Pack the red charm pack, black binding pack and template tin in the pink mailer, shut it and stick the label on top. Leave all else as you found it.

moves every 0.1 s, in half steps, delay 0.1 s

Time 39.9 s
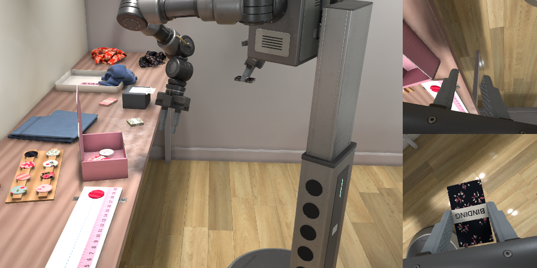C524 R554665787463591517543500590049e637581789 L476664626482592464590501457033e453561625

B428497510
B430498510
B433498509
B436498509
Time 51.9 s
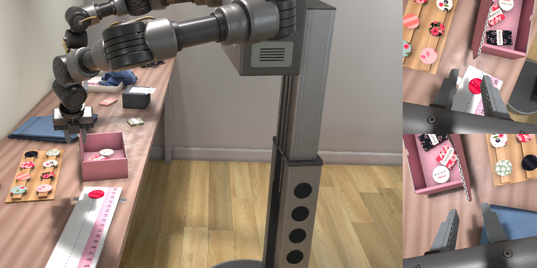C524 R385651677508593463402500479034e438565711 L405652582490588545597499523033e457562517

L502496515501500502500
L502496521
L502498521e495496511
L501500519
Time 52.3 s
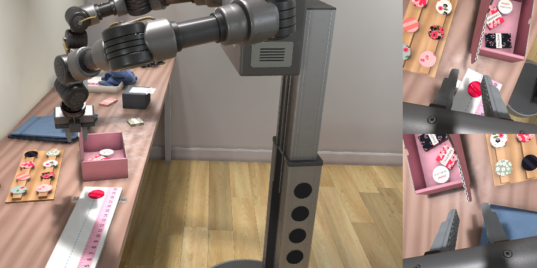C524 R385651677508593463402500479034e438565711 L405651586489588546597500523033e457562518

L501502513
hold
hold
hold
hold
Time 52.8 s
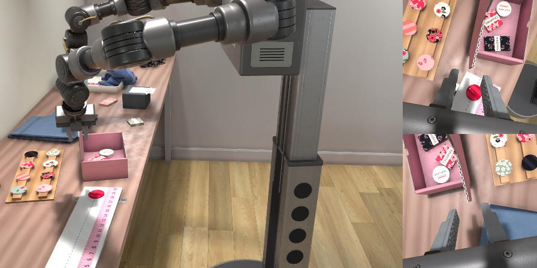C524 R385651677508593463402500479034e438565711 L405652587489588546597500523033e456562519

R501530488500498500500 L498530514500502500500
R502560478 L496556530
R503570474 L494566534
R502554480 L492550527498500499500
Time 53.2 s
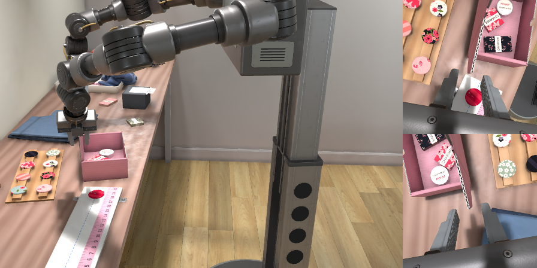C524 R386660674508593463403500478034e437570705 L405660592490588546598500522033e455569525

R503530488 L498530514
L502510507500500500500
hold
R500498500500500500466 L501498498500500500466
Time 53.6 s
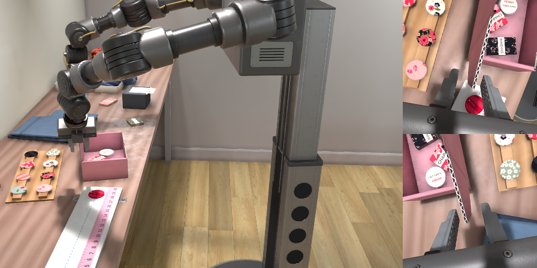C524 R386664672508593463403500478034e438573703 L404664594490588546598500522033e455571529

L501500498
R498500499
hold
hold
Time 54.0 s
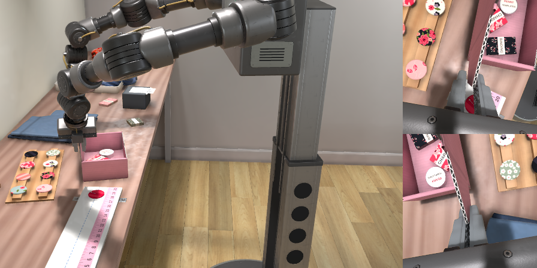C524 R386664672509593463403500478003e437573703 L404664594490588546598500522005e455571529

hold
hold
hold
hold
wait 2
